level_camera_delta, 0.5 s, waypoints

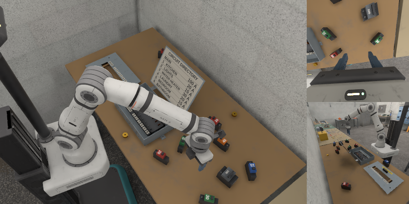R 144 956 450, 0 100 0, 48 0 -87, 64. Base. Camera 2019, -2 79 61, 100 2 0

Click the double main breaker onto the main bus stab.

R662597504500472499500
